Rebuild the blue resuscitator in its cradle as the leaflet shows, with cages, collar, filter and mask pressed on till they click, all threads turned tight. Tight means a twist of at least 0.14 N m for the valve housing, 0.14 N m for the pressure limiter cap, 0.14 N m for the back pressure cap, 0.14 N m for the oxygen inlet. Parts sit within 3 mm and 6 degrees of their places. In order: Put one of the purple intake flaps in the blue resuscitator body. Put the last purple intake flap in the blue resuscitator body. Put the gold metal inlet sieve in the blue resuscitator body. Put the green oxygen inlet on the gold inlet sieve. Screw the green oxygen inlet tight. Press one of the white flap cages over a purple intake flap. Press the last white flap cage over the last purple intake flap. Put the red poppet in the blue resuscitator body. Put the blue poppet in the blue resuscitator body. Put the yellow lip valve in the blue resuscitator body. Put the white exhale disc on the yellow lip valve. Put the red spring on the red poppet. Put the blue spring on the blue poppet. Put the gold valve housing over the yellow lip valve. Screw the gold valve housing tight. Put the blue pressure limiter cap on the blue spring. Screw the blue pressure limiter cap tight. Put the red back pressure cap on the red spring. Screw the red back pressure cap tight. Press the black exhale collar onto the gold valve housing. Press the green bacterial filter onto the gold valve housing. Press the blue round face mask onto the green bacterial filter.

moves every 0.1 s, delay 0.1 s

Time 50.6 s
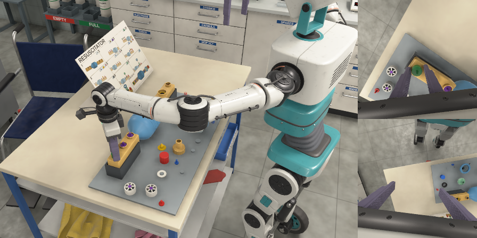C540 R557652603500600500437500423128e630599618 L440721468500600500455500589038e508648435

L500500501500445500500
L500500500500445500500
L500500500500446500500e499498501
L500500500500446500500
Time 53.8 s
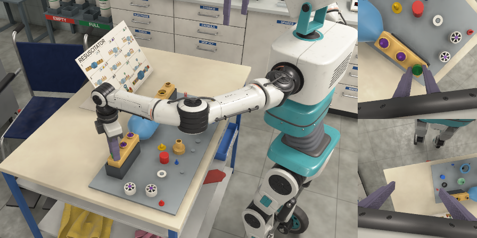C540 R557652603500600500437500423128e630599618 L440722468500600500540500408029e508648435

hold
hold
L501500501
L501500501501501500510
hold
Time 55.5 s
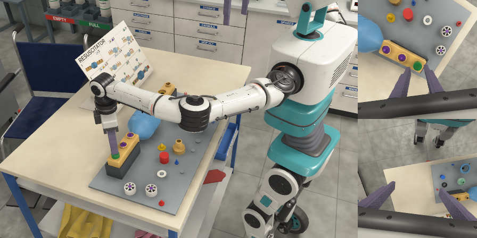C540 R557652603500600500437500423128e630599618 L441711468500600500527500404039e508646435

L521502468500483500500
L523517465500480500500
L521530467500478500500
L517537473500478500500
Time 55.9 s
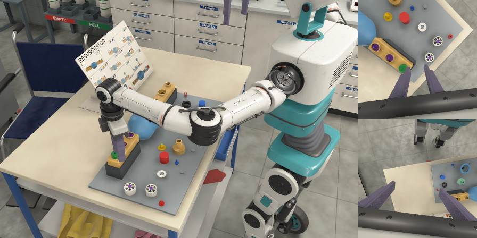C540 R557652603500600500437500423128e630599618 L448711455500600500549500413039e516651423

L513540481500478499500
L508538488500479499500
L504531494500483500500
L501522498500487500500
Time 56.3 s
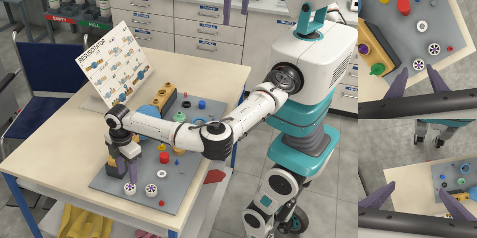C540 R557652603500600500437500423128e630599618 L454728446500600500575500434054e523655417

L500511499500493500500
hold
hold
hold
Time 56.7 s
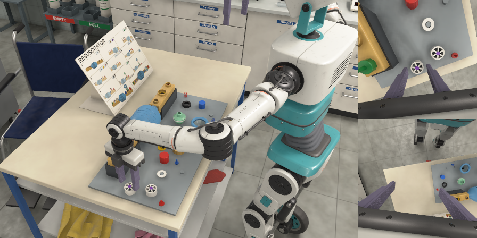C540 R557652603500600500437500423128e630599618 L454734445501600500582499443054e523656417

hold
L500508501
L500515501
L500515500
L500511500
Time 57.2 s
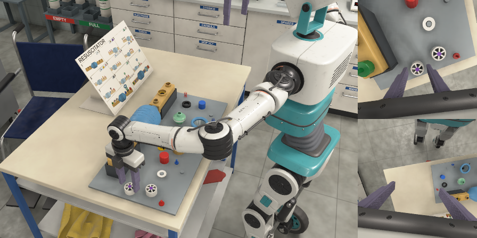C540 R557652603500600500437500423128e630599618 L454737445500600500582500443054e522656417

L500506500
hold
hold
L500500500500500500475
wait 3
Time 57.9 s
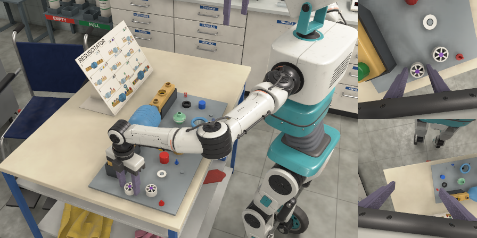C540 R557652603500600500437500423128e630599618 L454740445500600500582500443054e522656418

hold
hold
hold
hold
L500487500
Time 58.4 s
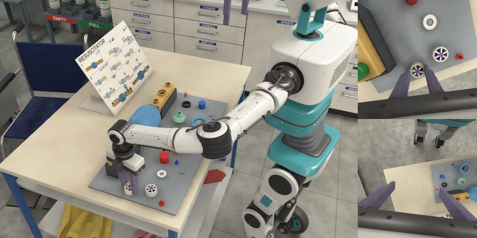C540 R557652603500600500437500423128e630599618 L454740445501600500582500443038e522656418

L500473501
L500461503
L498454508
L495451519
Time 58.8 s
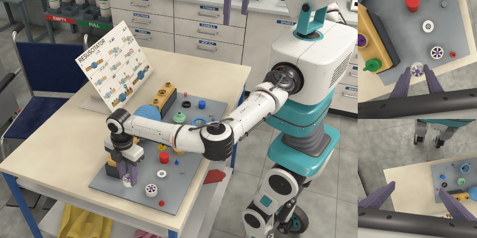C540 R557652603500600500437500423128e630599618 L454727446500600500582500443038e523655417

L492452532500500500500
L488462544
L486475552
L486491553
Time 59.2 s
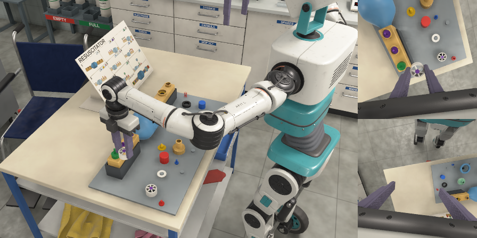C540 R557652603500600500437500423128e630599618 L450709462500600500582500443038e517651423

L488504548e480488529
L492512534
L495514520
L498511508
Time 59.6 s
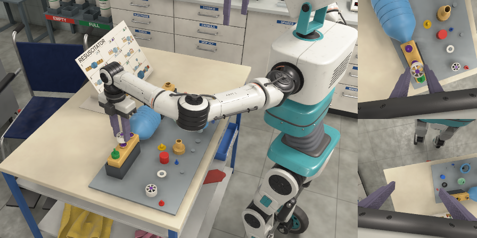C540 R557652603500600500437500423128e630599618 L446711480500600500582499443038e508647436

L499504502
hold
hold
L500509500
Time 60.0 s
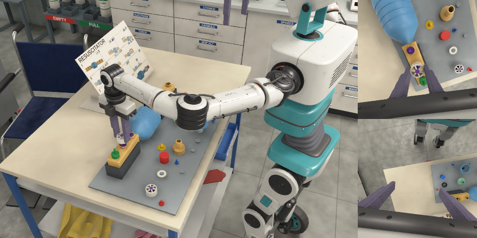C540 R557652603500600500437500423128e630599618 L446713481500600500582500443038e507647437

L500517500
L500517500
L500513500
L500512500
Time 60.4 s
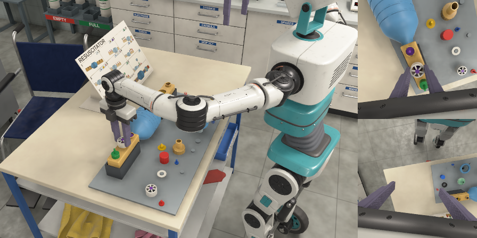C540 R557652603500600500437500423128e630599618 L446718481500600500582500443038e507648437

L500512500
L500514500
L500519500
hold
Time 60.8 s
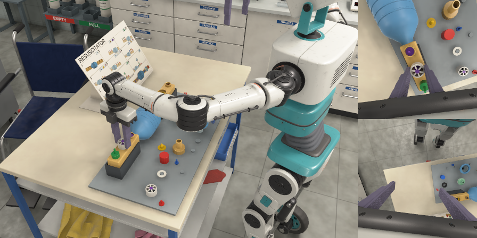C540 R558652603499600500437500423128e630599618 L446720481500600500582500443038e506649437

hold
hold
L500513500
L500507500
L500504500
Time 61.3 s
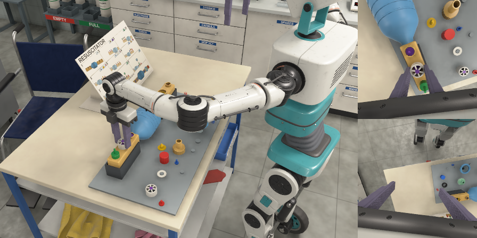C540 R558652603499600500436500423128e630599619 L446720481499600500582501443038e506649437

L500501500500500499511
hold
hold
L500501500500500500500
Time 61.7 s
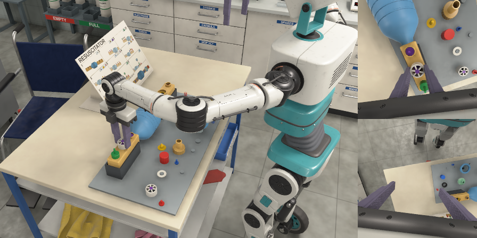C540 R557652603500600500436500423128e630599618 L446720481500600500582500443038e507649437

hold
L500500500
hold
hold
L500487500
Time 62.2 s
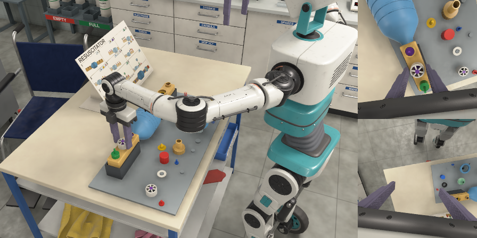C540 R557652603500600500437500423128e630599618 L446720481500600500582500443049e507649437

L501475498
L508472490
L517478479500500500505
L524491467
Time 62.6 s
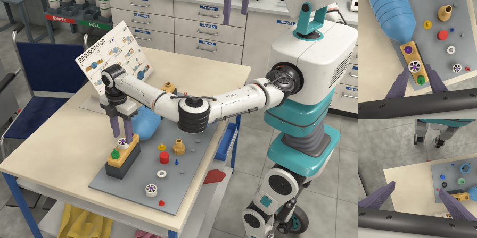C540 R557652603500600500437500423128e630599618 L448710478500600500582500443049e508648435

L530505460
L531515459
L530521461
L529526462
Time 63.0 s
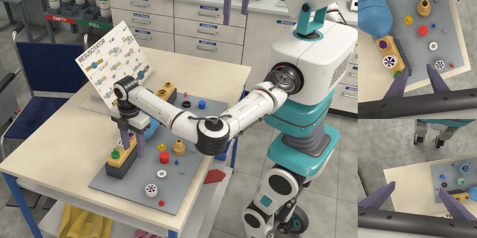C540 R557652603500600500437500423128e630599618 L460713461499600501582501443054e520653419

L528530464e533517478
L523532470
L518532477
L512528485
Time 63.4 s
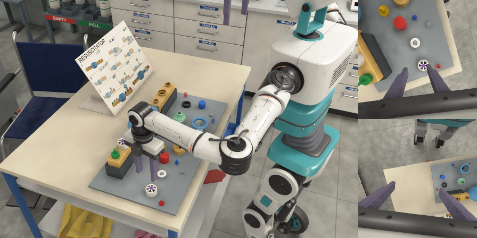C540 R557652603500600500437500423128e630599619 L471726446500600501582501443054e535660408

L506521492
L502511497
hold
hold
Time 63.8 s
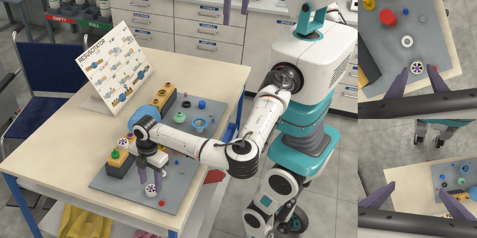C540 R557652603500600500437500423128e630599618 L474734443500600500582500443054e539661406

hold
L499508501
L499516501
L500515500
L500510500
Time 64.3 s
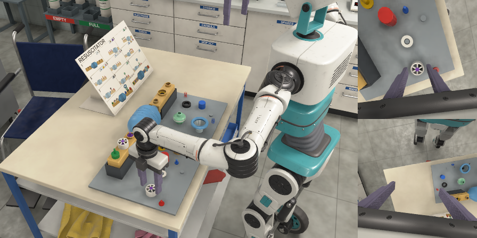C540 R557652603500600500437500423128e630599618 L473737443500600500582500443054e538661407

L500506500
hold
hold
L500499500500500500475
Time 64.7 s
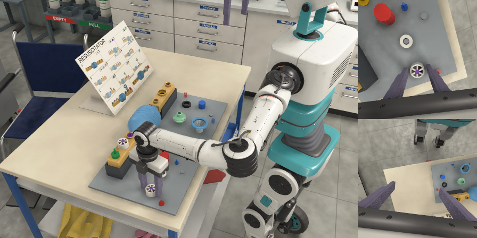C540 R557652603500600500437500423128e630599618 L473740443500600500582500443054e538660407

hold
L500500500
Le501504500
hold
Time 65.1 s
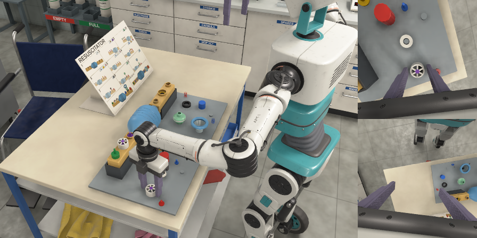C540 R557652603500600500437500423128e630599618 L473740443500600500582500443046e538660407

hold
hold
hold
L500487500
L499474502
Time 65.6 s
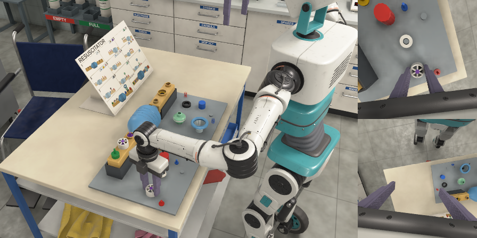C540 R557652603500600500437500423128e630599618 L473740443500600500582500443038e538661407

L496466510
L491464520
L485465532
L480469542
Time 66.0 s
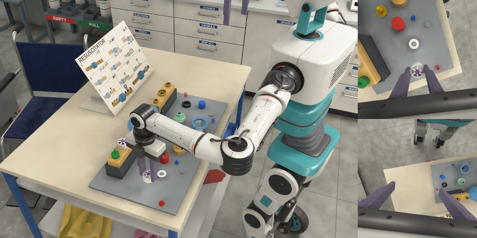C540 R557652603500600500436500423128e630599618 L471725449500600500582500443038e536660408

L478474547
L477478549
L476482551
L476486551e467482538
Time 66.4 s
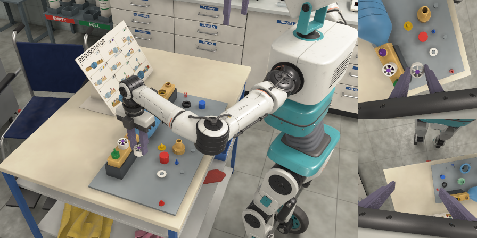C540 R557652603500600500437500423128e630599618 L461714470501600500582499443038e520653420

L478491548e472484537
L480495543e477488535
L486503531e484493527
L490508519
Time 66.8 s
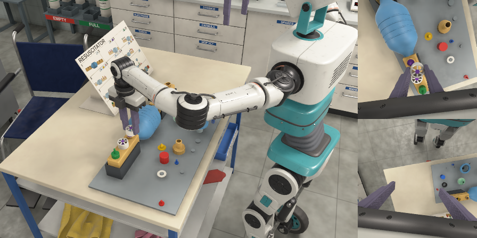C540 R557652603500600500437500423128e630599618 L453710491501600500582499443038e507646437

L495507509
hold
hold
hold
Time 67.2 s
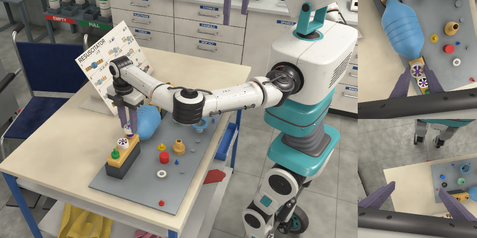C540 R557652603500600500437500423128e630599618 L451713494500600500582500443038e505646442

L500508500
L500516500
L500517500
L500513500
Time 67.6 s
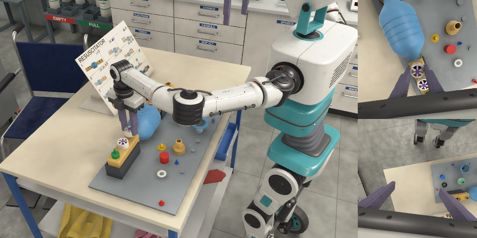C540 R557652603500600500437500423128e630599619 L451717494500600500582500443038e505647441

L500512500
L500512500
L500516500
L500520500
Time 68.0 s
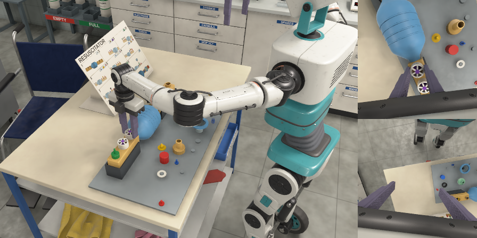C540 R558652603500600500437500423128e630599619 L451720494499600501582501443038e504648441

L500520499
hold
hold
L500510499
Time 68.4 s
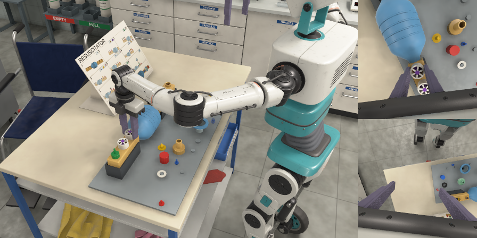C540 R558652603499600500437500423128e630599619 L451721495499600501582501443038e504648441

L500506499
L500503499
L500501499499500499511
hold
